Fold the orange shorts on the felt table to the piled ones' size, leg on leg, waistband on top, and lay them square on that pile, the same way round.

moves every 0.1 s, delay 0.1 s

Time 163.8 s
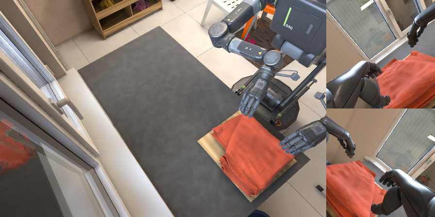C559 R578714363484593466443463427066t515506625i521587625m504587625r487588621l473589609e555694462 L606715326464593490583537542066t515494624i521413625m504413625r487412622l473412609e713709354

R488489482506498496500 L485488487504503493500
R488488482506499496500 L485488486504503493500
R489490484505499496500 L486489487504503494500
R490491486504499496500 L488490488503502495500
R492494489504499497500 L491492491502502496500
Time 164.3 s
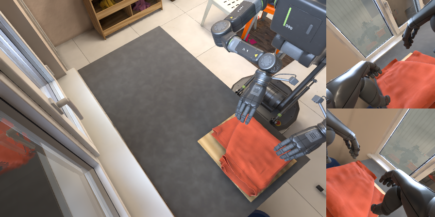C559 R572710355492596475442475422066t515506625i521587625m504587625r487588621l473589609e557687456 L599710320474597498588524540066t515494624i521413625m504413625r487412622l473412609e699705348

R494494492503500498500 L493494494501501497500
L496496497
hold
L500498501500500500500
hold
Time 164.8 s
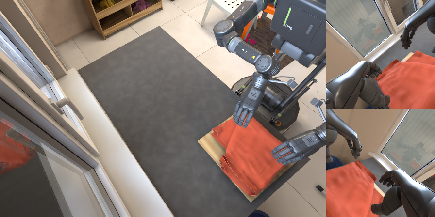C559 R571708352494597478442479421066t515506625i521587625m504587625r487588621l473589609e558685454 L597709317478598500590520539066t515494624i521413625m504413625r487412622l473412609e694704347

hold
R498498504t500495500i500506500m500506500r500506500l500505498 L497500501t500493500i500507500m500505500r500505500l499502500
R496496507t500493500i500507500m500507500r500507500l500506498 L493501501l499502500
R493494511501500500500 L488502501m500505500l499501499
R491492514 L485503501499500499500t500495500i500505500m500505500r500505500l499498499
R489491517501501500500 L482503501i500505500m500505500r500505500l499497498
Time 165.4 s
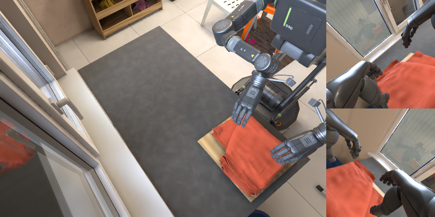C559 R569707354494598479442480421079t515500625i521594625m504594625r487594621l473595607e556685456 L594710317478598500590520539053t515487624i521420625m504418625r487417622l473417611e691705347

R488490520501502500500e488494512 L480504501499500499500t500496500m500505500r500505500l499496498
R489490520502502500500 L479505501t500496500i500504500m500505500r500505500l499492498
R489490520502501500500 L480505501499501499500t500496500i500504500m500505500r500505500
R489491520502501500500 L480506502i500504500m500505500r500505500
R489492521 L480506503499500498500t500497500i500504500m500505500r500505500l500498499
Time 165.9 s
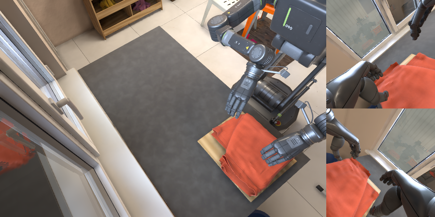C559 R563703363494598481440481422080t515499625i521594625m504594625r487595621l473595607e550683463 L584713317480598499590519538040t515481624i521427625m504426625r488425622l472411609e681706347

R489492521502501500500 L480507503t500497500i500503500m500505500r500506500
R488492521 L480506503t500497500i500503500m500505500r500506500
R489492521502502500500 L481508505499500499500t500497500i500503500m500505500r500506500
R490493521 L482509506t500497500i500503500m500505500r500506500
R490493521501502501500 L482510506499500498500t500497500i500503500m500505500r500506500
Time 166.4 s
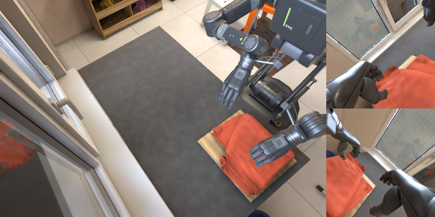C559 R558700373494599484438484423080t515499625i521594625m504594625r487595621l473595607e546682470 L574717319482598498591517538030t515477624i521432625m504434625r488434622l472410609e672706349

R490494522501502501500e491495516 L482511507499500498500t500497500i500503500m500505500r500506500
R490494522 L483510507t499497500i500503500m500505500r500506500
R490494522502502500500 L484511507498500499500t499497500i500503500m500505500r500506500
R491494522 L484512505498500498500t500497500i500503500m500505500r500506500
R491494522502502500500 L484513504t500497500i500503500m500505500r500506500
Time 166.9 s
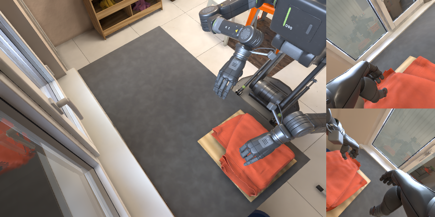C559 R553697383492599486436485425080t515499625i521594625m504594625r487595621l473595607e542680478 L566723321485599496591515538020t515473624i521436625m504441625r488443622l472410609e665708351

R490495523 L484513503499499499500t500496500i500503500m500505500r500505500
R491495522501502501500 L485514502499499499500i500503500m500505500
R491496521 L486513500t500496500i500503500m500505500
R492496519501501500500 L489511499t500497501i500503501
R494496515501501500500 L491509498t500496500i500504500
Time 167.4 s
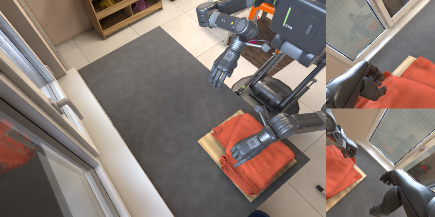C559 R549696394491599488434485426080t515499625i521594625m504594625r487595621l473595607e539680486 L559730322487599495591514539009t515468624i521441625m504449626r488449622l472410609e659708354

R497497511 L494506499t500496500i500505500
R499498507 Lt500494500i500506500
R499499504501500500500 Li500505500
R500499501 L500499501t500495500i500504500
Lt500495500
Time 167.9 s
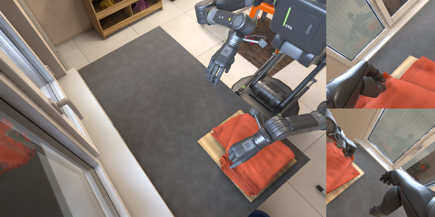C559 R547695398491599489434486426080t515499625i521594625m504594625r487595621l473595607e539680489 L556733321487599495591514538000t515462625i521448626m504450625r488449622l472410609e657708355

Lt500496498i500503499m500501499l500502501
Lt501490497i499507498m500502499
L501498501t502484493i499510496m500504498
Lt501493497i499505498m500501499l501500500
L499500499t501498499i499503499m501500500l500499499
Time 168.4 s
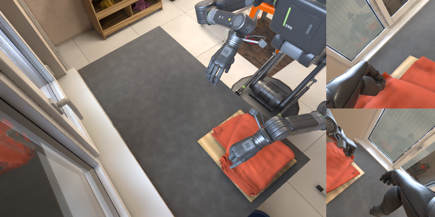C559 R547695397491599490434486426080t515499625i521594625m504594625r487595621l473595607e539680488 L556733321487599495591514538000t515457624i521449626m504451625r488449622l472411609e657709355

L497502498i499503499m501500500
L496503498t501498499i500503499l500499500
L496502498
L496502498m499500500
L497502498t500497499
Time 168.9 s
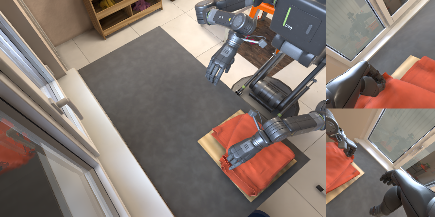C559 R547695397491599490434486426080t515499625i521594625m504594625r487595621l473595607e539680488 L555734320487599495591514538000t515459624i521449626m505451625r488449622l472411609e655708356

L497503498
L497503498
L497503498t501493498i499505498m500503499r500504500
L497503498t502486495i499508496m501505498l501501500
L497503498t503481493i499511496m501507498
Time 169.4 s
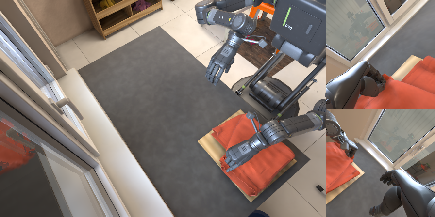C559 R547695397491599490434486426080t515499625i521594625m504594625r487595621l473595607e539680488 L553736318487599495591514539000t514459623i521450625m504451625r488451622l472410609e653708356

L497503499
L497503499l500501500
L498504499t502483493i497512495
L498504499m500506497l500502500
L499505499
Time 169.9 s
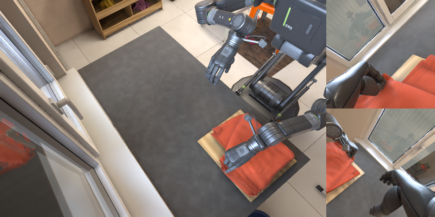C559 R547695397491599490434486426080t515499625i521594625m504594625r487595621l473595607e539680488 L551739317487599495591514538000t514456623i521450625m504453625r488453622l473412609e651707357

L499504499
L499505499l500501500
L499506500
L500506501l500501500
L501505501l500501500
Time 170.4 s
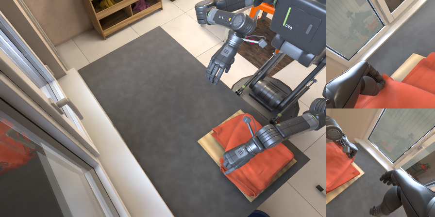C559 R547695397491599490434486426080t515499625i521594625m504594625r487595621l473595607e539680488 L550741317487599495591514538000t513456623i520450626m503453625r488453622l473414609e650708358

hold
Ll500501500
hold
Ll500501500
hold
Ll500501500
hold
Ll500501500
hold
Ll500501500
L500500500
L499500499
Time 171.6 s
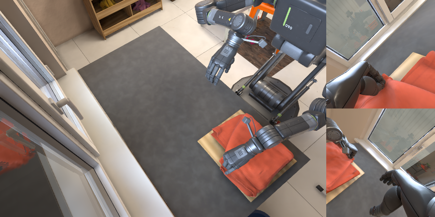C559 R547695397491599490434486426080t515499625i521594625m504594625r487595621l473595607e539680488 L550742317487599495591514538000t513456623i520450626m503453625r488453622l473418609e650708358

L498500499l500501500
L497500498
L497500498
L497500497l500501500
L497500497
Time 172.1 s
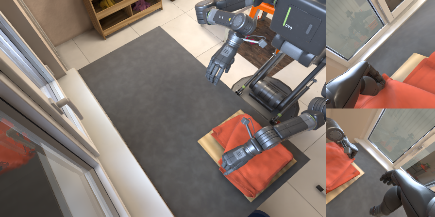C559 R547695397491599490434486426080t515499625i521594625m504594625r487595621l473595607e539680488 L549742316487599495591514538000t513456623i520450626m503453625r488453622l473419609e648707358

L496498497
L496496498l500501500
L497493498
L498491498
L499487499l500501500
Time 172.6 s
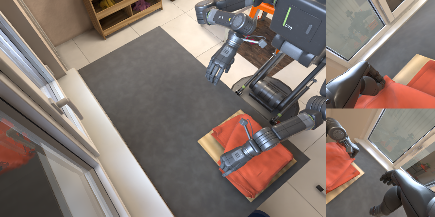C559 R547695397491599490434486426080t515499625i521594625m504594625r487595621l473595607e539680488 L547741314487599495591514538000t513456623i520450626m503453625r488453622l472420609e646704359

L500483500
L502479500
L503477501t504482493l500501500
L504477502
L504480503l500501500
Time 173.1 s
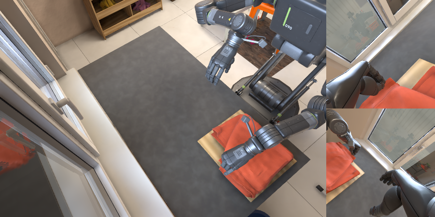C559 R547695397491599490434486426080t515499625i521594625m504594625r487595621l473595607e539680488 L548732314487599495591514539000t513456623i520449626m503453625r488453622l472421609e646702357

L503488502l500501500
Lt502499500i501503499m501497500r500496500
L501498501i501502499
Lt501501500i501501499
Lt501500499i500502499
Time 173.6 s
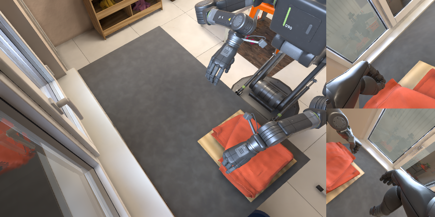C559 R547695397491599490434486426080t515499625i521594625m504594625r487595621l473595607e539680488 L548729314487599495591514538000t514457624i521448626m504450625r488450622l472422609e647701356

L501499501t501498499i500503499
L502498501t500500499i500501500m500498500r500497500l500499500
L504495502t500515503i501486503m500489502r499489502l501496500
L506491503500499500500t500535502i501468502m499470503r499470502l500489500
L509487504t500542500i500463500m500461500r500461500l500483498
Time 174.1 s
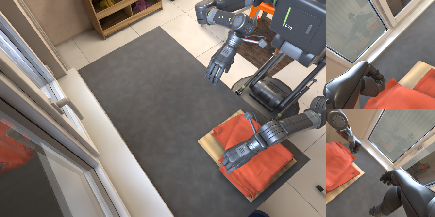C559 R547695397491599490434486426080t515499625i521594625m504594625r487595621l473595607e539680488 L549727315487599495591514539019t515470626i523435629m504439627r487437624l473417609e648701356

L512483504500498500500i499475498m500471498r499470498l499487497
L514480505500498500500t500515498i498485497m501483497r501485498l500493498
L515479505500497500500m500492499r501493499l500498500
L516479506500497500500
L516480506500497500500m500498500e512496493
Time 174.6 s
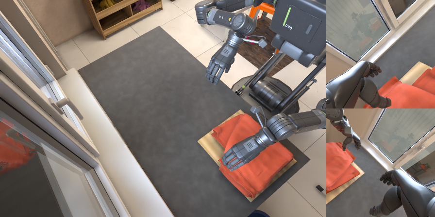C559 R547695397491599490434486426080t515499625i521594625m504594625r487595621l473595607e539680488 L556719317487599494589514543079t515501624i521406626m504406626r488406622l472405607e653702353

L516481507500498500500
L517481507500498499500l500498499
L517481508500497499500
L517481508500497499500
L517483508501497499500
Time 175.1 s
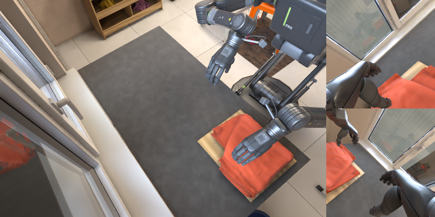C559 R547695397491599490434486426080t515499625i521594625m504594625r487595621l473595607e539680488 L564710319488599493587514547080t515501624i521406626m504406625r488405622l473407608e659700350

L519484509501497499500
L519485509501497499500
L519484510501497499500
L519485510501497499500
L520486510500496499500
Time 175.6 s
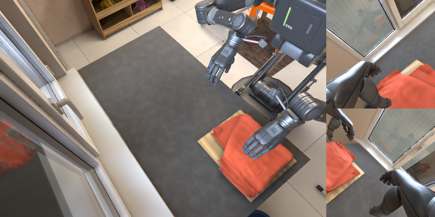C559 R547695397491599490434486426080t515499625i521594625m504594625r487595621l473595607e539680488 L573703323490599494585512551080t515501624i521406626m504406625r488405622l473407608e665699348

L520487510500496499500
L520487511501497499500
L521487512501497499500
L521488512501497499500
L521488511501497499500
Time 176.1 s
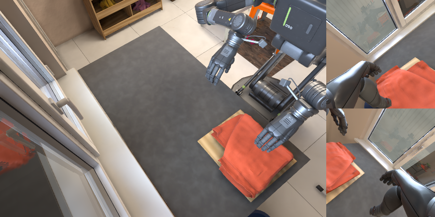C559 R547695397491599490434486426080t515499625i521594625m504594625r487595621l473595607e539680488 L583697328491599494582511556080t515501624i521406626m504406625r488405622l473407608e670699346

L520488511501497499500
L519489510500497499500
L517491510500497499500
L513493508
L509494506501499499500
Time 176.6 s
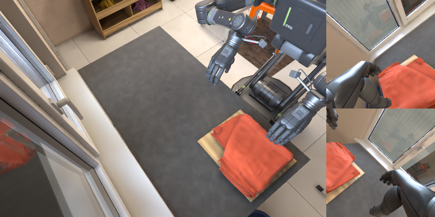C559 R547695397491599490434486426080t515499625i521594625m504594625r487595621l473595607e539680488 L592693332493600494579509560080t515501624i521406626m504406625r488405622l473407608e674698345

hold
hold
hold
hold
hold
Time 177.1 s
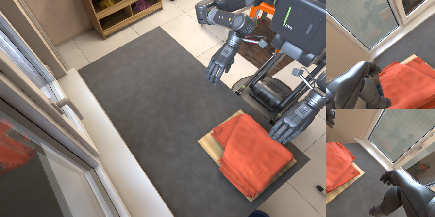C559 R547695397491599490434486426080t515499625i521594625m504594625r487595621l473595607e539680488 L593693333493600495579508561080t515501624i521406626m504406625r488405622l473407608e675698345

hold
hold
hold
hold
hold
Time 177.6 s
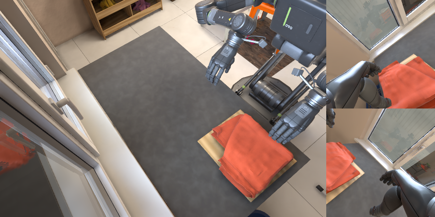C559 R547695397491599490434486426080t515499625i521594625m504594625r487595621l473595607e539680488 L593693333493600495579508561080t515501624i521406626m504406625r488405622l473407608e675698345

done
